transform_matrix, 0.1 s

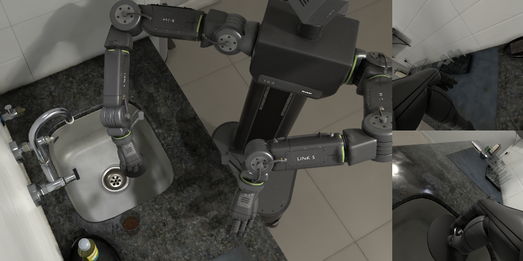R 416 -404 941, -5 -4 -100, 72 69 -6, 7, tips 13 27 104, 17 47 106, 3 46 105, -10 40 103, -23 41 92. L 565 -67 1166, 0 0 -100, -100 0 0, 81, tips 13 10 103, 18 -89 104, 3 -90 105, -11 -90 102, -24 -88 86. Camera 981 -134 2400, -45 -7 -89, -27 96 6
right matrix: -0.687 0.725 -0.049 0.416 0.726 0.686 -0.036 -0.404 0.007 -0.060 -0.998 0.941; gripper: 0.007; thumb: 0.013 0.027 0.104; index: 0.017 0.047 0.106; middle: 0.003 0.046 0.105; ring: -0.010 0.040 0.103; little: -0.023 0.041 0.092
left matrix: 0.000 -1.000 -0.003 0.565 -1.000 0.000 0.001 -0.067 -0.001 0.003 -1.000 1.166; gripper: 0.081; thumb: 0.013 0.010 0.103; index: 0.018 -0.089 0.104; middle: 0.003 -0.090 0.105; ring: -0.011 -0.090 0.102; little: -0.024 -0.088 0.086

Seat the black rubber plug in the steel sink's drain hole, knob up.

right matrix: -0.587 0.808 -0.062 0.400 0.810 0.585 -0.038 -0.470 0.006 -0.073 -0.997 0.933; gripper: 0.000; thumb: 0.014 0.041 0.100; index: 0.017 0.036 0.103; middle: 0.004 0.042 0.103
left matrix: 0.000 -1.000 -0.001 0.565 -1.000 0.000 0.001 -0.067 -0.001 0.001 -1.000 1.166
